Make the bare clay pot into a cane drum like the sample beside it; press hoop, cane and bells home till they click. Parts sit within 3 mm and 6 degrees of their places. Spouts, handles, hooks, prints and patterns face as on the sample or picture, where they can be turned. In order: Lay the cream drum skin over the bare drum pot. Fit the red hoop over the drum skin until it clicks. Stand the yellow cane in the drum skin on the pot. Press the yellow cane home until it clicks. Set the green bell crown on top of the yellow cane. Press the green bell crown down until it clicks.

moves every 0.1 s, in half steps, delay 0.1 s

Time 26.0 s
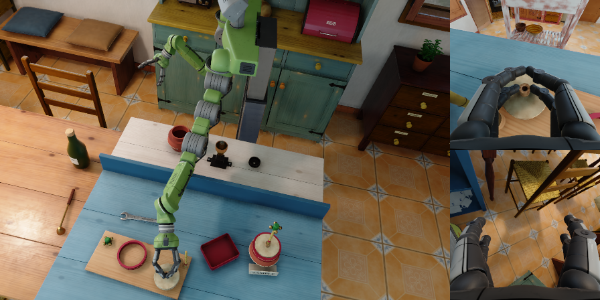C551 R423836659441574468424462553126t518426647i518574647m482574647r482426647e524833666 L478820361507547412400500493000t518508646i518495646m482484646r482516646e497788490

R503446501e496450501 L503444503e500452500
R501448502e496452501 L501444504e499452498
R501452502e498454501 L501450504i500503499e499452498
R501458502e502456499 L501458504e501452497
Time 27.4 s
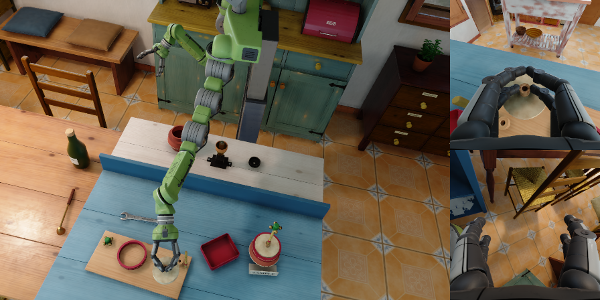C551 R423820659441574468424462553126t518426647i518574647m482574647r482426647e524815666 L478804361507547412400500492000t518508646i518495646m482484646r482516646e497770490

hold
hold
hold
hold
hold
hold
hold
hold
hold
Li500503499
hold
hold
hold
hold
hold
Li500504498
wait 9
L495480517500502500500
L485460531500504500500i500503499
L472446552500506500500
L461438571500506500500
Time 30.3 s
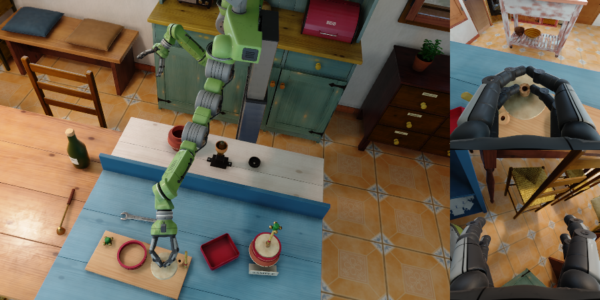C551 R423820658441575468424462553126t518426647i518574647m482574647r482426647e524815666 L474797367504547412400500495000t518508646i518495646m482484646r482516646e497777495

L454438581502506499500
L452436582502508499500
L452436582500508500500i500504498
L452438582500508500500
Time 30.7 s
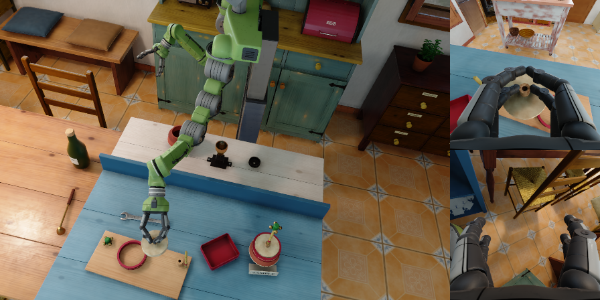C551 R423820659441575468424462553126t518426647i518574647m482574647r482426647e524815666 L465786382500547412400501500000t518508646i518494646m482484646r482516646e494783502

L452438582502506499500
L452436582502506499500
L452436582502508499500
L453438584502508499500
